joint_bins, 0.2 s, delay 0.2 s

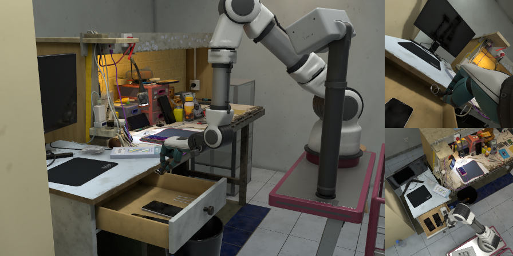R joints -30 42 6 136 45 -66 -8, 768 101 72, 46 -10 -88, 88 -9 47, 0, tips 15 36 124, 16 55 125, 7 44 63, -10 43 56. Camera 116 1158 505, 45 -86 -24, -89 -46 0

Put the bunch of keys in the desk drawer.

129 142 126 119 124 125 132 1 128 128 128 128 128 128 128 128 128 128 128 128
